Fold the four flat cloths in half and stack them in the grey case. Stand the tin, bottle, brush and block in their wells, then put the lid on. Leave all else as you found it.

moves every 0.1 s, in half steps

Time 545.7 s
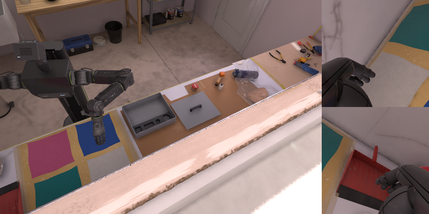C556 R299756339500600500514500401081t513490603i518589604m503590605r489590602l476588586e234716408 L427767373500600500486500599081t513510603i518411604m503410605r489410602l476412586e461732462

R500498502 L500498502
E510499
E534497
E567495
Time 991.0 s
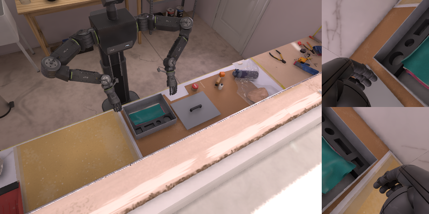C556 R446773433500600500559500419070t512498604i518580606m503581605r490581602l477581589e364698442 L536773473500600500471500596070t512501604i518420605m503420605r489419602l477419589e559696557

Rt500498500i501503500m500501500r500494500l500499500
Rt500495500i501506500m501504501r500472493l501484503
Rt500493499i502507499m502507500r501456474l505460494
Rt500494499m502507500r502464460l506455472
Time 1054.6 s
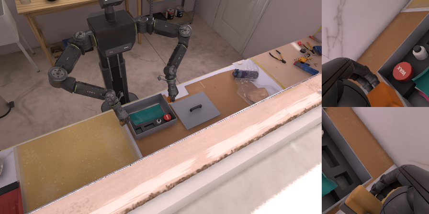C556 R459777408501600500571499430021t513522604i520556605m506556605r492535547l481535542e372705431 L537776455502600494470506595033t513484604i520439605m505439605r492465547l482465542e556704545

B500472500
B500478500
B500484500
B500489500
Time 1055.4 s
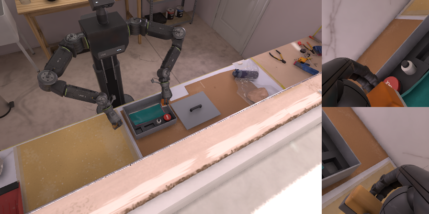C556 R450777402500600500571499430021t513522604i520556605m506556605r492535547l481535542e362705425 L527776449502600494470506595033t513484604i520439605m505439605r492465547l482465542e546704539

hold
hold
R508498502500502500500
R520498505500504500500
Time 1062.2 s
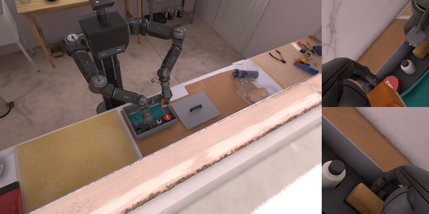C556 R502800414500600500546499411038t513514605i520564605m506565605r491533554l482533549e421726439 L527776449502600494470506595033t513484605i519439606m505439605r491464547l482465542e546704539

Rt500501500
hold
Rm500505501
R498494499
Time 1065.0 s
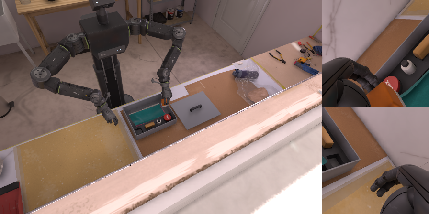C556 R442773404500600500573500432051t512507605i520571606m506571606r491533555l482533550e354703427 L527776449502600494470506595033t512484605i519439606m505439605r491464547l482465542e546704539

R414496495499490502500
R423496496500492500500i500502500m500501500
R435496496500492500500
R445498497
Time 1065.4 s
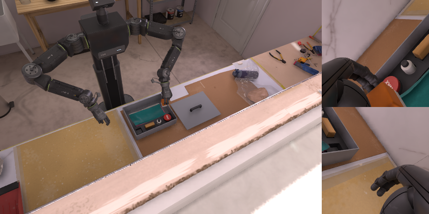C556 R429772403500600500577500436054t512506605i520573606m506572606r491533555l482533550e342702433 L527776449502600494470506595033t512484605i519439606m505439605r491464547l482465542e546704539

R459498499
R472500500
R486498501500498500500
hold
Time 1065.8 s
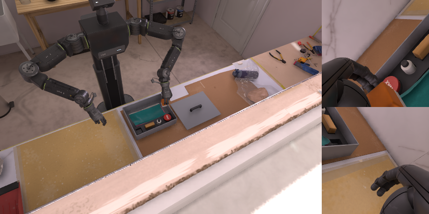C556 R424772403500600500578500437054t512506605i520573606m506572606r491533555l482533550e337702436 L527776449502600494470506595033t512484605i519439606m505439605r491464547l482465542e546704539

hold
hold
hold
L493498496
L485498486500498500500
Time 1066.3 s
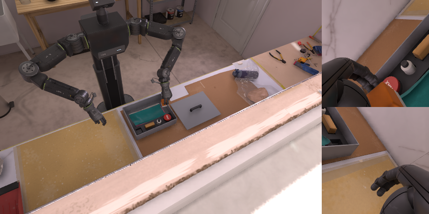C556 R424772403500600500578500438054t512506605i520573606m506572606r491533555l482533550e337702436 L527776449502600494470506595033t512484605i519439606m505439605r491464547l482465542e546704539

L474500473500496500500
R499500502 L464500462500494500500
L454500452500494500500
L447500445500492500500
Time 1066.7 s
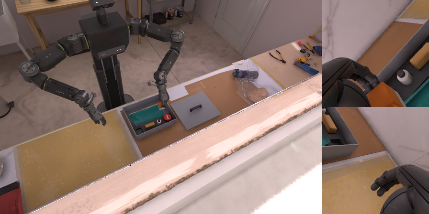C556 R424772403500600500578500438054t512506605i520573606m506572606r491533555l482533550e337702436 L521776442502600495467505594033t512484605i519439606m505439605r491464547l482465542e544705531

L442500442500492500500e470504421
Re505494496 L441498439500492500500
L441498439498492499500
L440498441498494499500
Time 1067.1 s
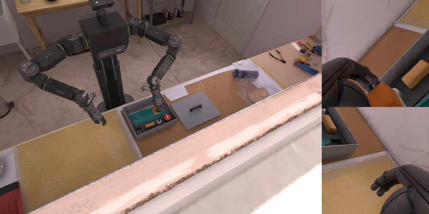C556 R424772403500600500578500438054t512506605i520573606m506572606r491533555l482533550e337702436 L513776433502600495463505593033t512484605i519439606m505439605r491464547l482465542e539706519

L440500441498494499500
L441502443500494500500
L442502444500494500500
L442502444499494502500
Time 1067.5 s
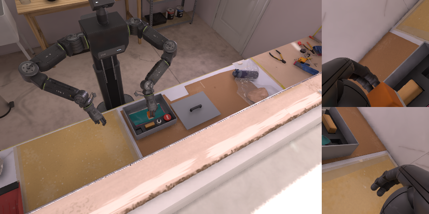C556 R424772403500600500578500438054t512506605i520573606m506572606r491533555l482533550e337702436 L502777421502600496460505591033t512484605i519439606m505439605r491464547l482465542e531709507

L442502444498494499500e444510438
L443504447498494499500e439508438
L445508448498494499500
L446514451498494499500
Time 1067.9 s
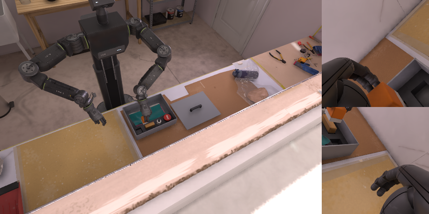C556 R423772403500600500578500438054t512506605i520573606m506572606r491533555l482533550e337702436 L493778412503600496457505590033t512484605i519439606m505439605r491464547l482465542e522710497

L450522456
L457526463499496502500
L468524471
L477518479
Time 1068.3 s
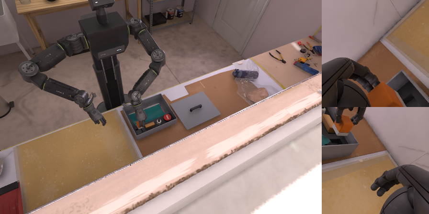C556 R423772403500600500578500438054t512506605i520573606m506572606r491533555l482533550e337702436 L486782405502600496455505589033t512484605i519439606m505439605r491464547l482465542e512714491

L487512490498498499500
hold
hold
hold
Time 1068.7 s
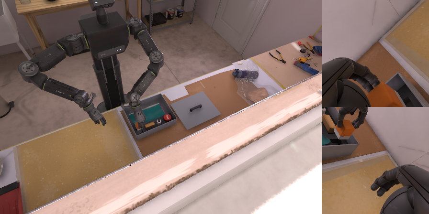C556 R423772403500600500578500438054t512506605i520573606m506572606r491533555l482533550e337702436 L484784404503600495454505589033t512484605i519439606m505439605r491464547l482465542e510716489

L500506500
L501512498499498502500
L501522498
L501528498498498503500
